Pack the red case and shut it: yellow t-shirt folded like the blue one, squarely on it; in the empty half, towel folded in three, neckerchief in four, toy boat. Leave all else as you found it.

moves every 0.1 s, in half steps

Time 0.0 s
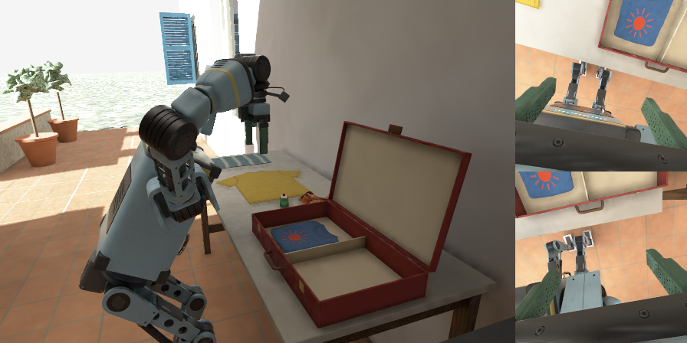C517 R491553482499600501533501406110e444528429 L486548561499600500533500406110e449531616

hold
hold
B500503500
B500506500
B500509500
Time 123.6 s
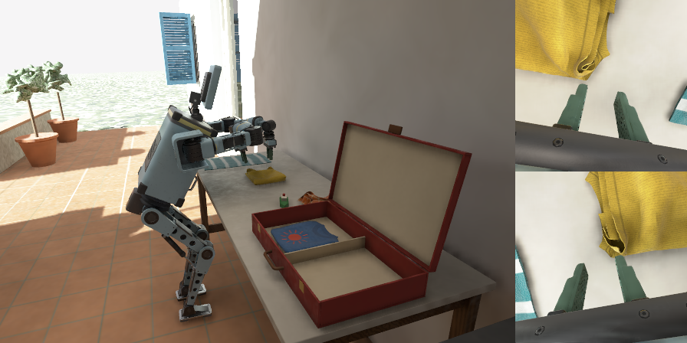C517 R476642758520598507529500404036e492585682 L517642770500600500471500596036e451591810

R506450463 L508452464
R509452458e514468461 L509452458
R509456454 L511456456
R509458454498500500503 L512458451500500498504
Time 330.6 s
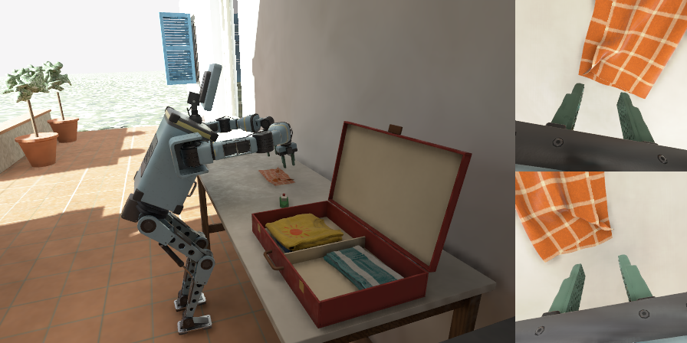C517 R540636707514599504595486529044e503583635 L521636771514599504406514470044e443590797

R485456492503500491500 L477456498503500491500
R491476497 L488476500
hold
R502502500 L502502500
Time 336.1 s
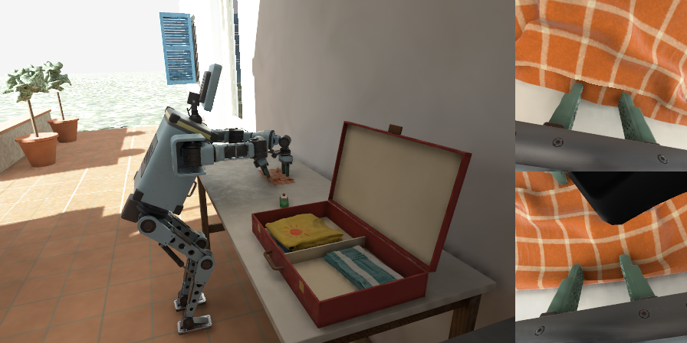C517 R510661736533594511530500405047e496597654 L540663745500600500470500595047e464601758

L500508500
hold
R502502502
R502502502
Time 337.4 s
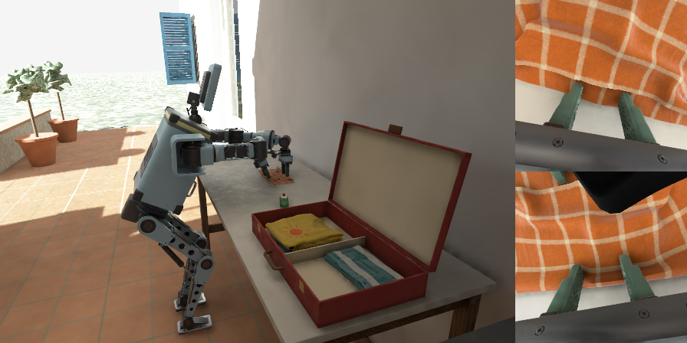C517 R510663736532594511530500405047e496597655 L540664745500600500470500595047e464602758

R504508499
R504508499498500500496 L500510500500500500496
hold
R502508500 L500508502
hold
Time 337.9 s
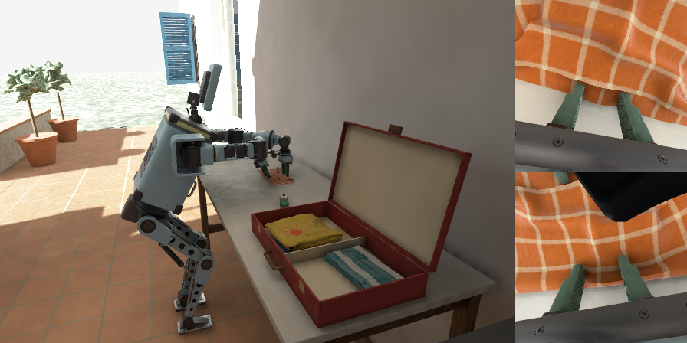C517 R510663736532594511530500405043e496597655 L540664744500600500470500595043e464602758

R502508500500500500496 L500510502500500500496
hold
L500508500
hold
R502508500498500500495 L500510500500500502496
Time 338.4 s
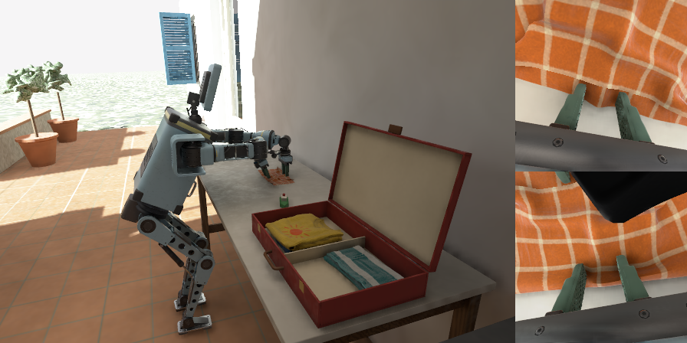C517 R510663736532594511530501405040e496598655 L540664745501600500470500595039e464602758

hold
R502508498 L500508502
hold
R502508498498502500496 L500508502500500500495
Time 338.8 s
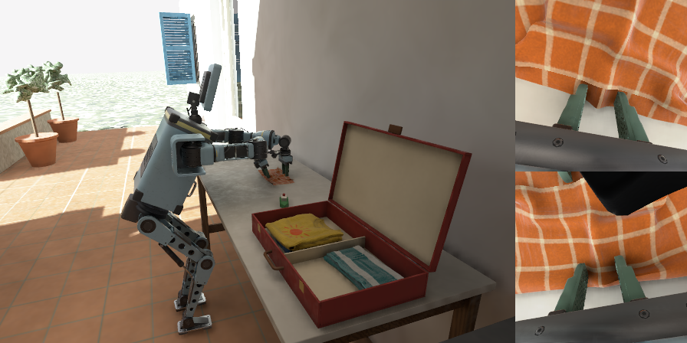C517 R510663736532594511531501405035e496598655 L540664744500600500470500595036e464602757

hold
hold
L500510500
R504510497498500500495 L500510500500500500496
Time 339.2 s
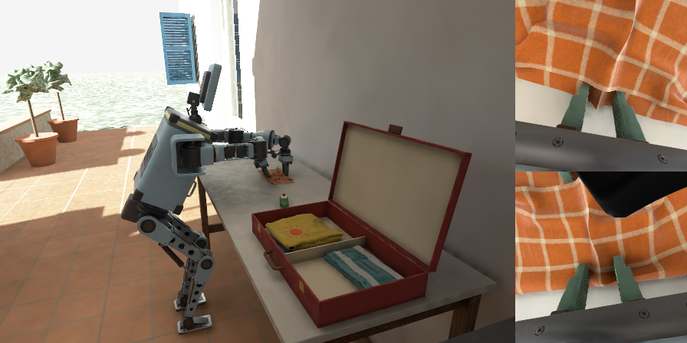C517 R510663736532594511530500405032e496598655 L540664745500600500470500595031e464602758

hold
L500508502
R502508498
R502508498500500500495 L500510502500500502496
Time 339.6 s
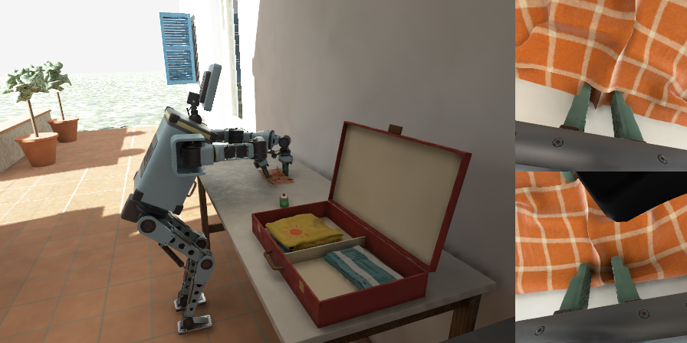C517 R510663736532594511530500405023e496598655 L540664745500600500470500595024e464602758

hold
R502510498498500500500 L500508500500500500500
R502510500
R502510500498500500496 L500510502500500500496
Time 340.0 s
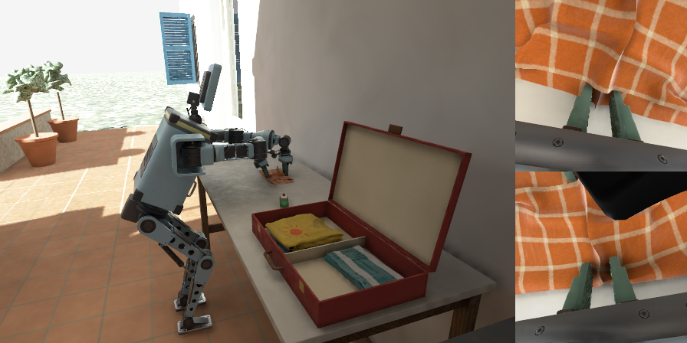C517 R510663737533594511530500405020e496598655 L540664745500600500470500595020e464602758

hold
R502508498
L500508500
R504510497498500500495 L500508500500500500495
hold
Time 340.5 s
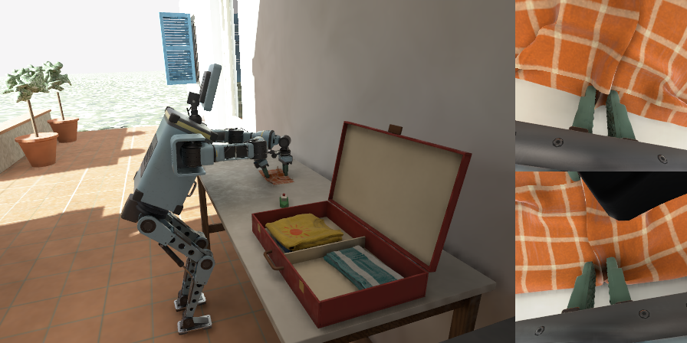C517 R510663737533594511530500405016e496598655 L540664745501600500470500595015e464602758

R502508498 L500510502
hold
R502510498498500500495 L500510500500500502496
hold
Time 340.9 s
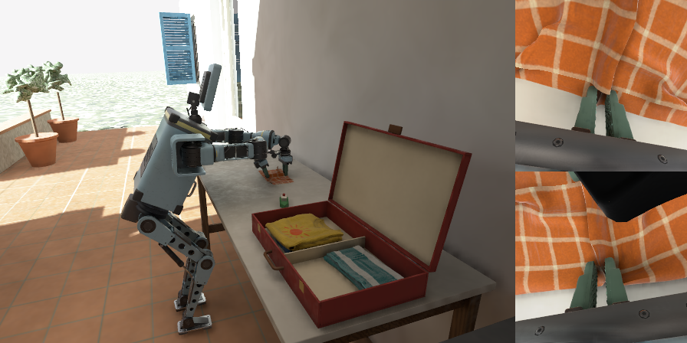C517 R510663736533594511530500405012e496598655 L540664745500600500470500595012e464602758

L500508500
hold
R502510498500500500497 L500508502500500500497
R502508498500500500497 L500510502500500500505
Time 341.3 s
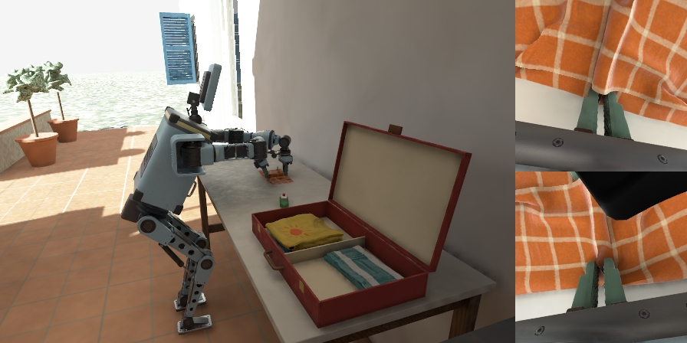C517 R511663736533594511531501405009e496598655 L540664744500600500470500595008e464602758

hold
R502510500 L500508502500500500490
R502510500498502500497 L500508502500500500497
L500510502500500500505
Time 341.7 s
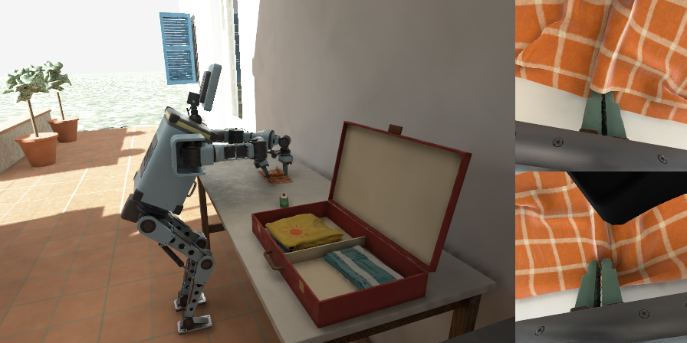C517 R511663736533594511530500405004e496598655 L540664745500600500470501595004e464602758

hold
R502502502500500500500 L502502502
hold
L502502500
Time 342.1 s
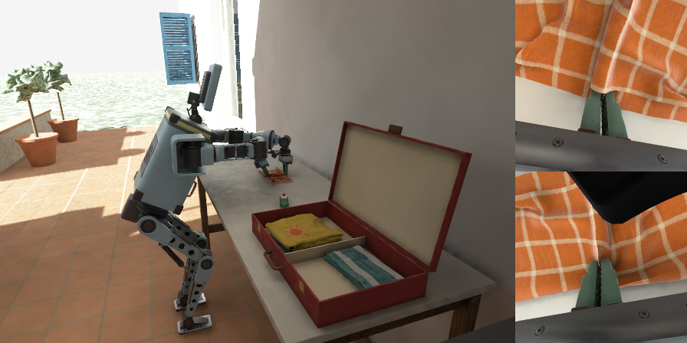C517 R511662737533594511530500405003e496598655 L540663745500600500470500595004e464602758

hold
L500502500
R500502500500500500504
hold
R500502500500500500495 L500502500500500500495
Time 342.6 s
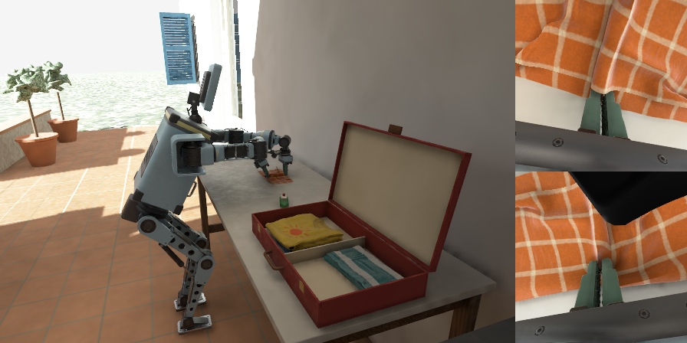C517 R511663737533594511530500405005e496598655 L540663745500600500470500595004e464602758

hold
hold
hold
hold
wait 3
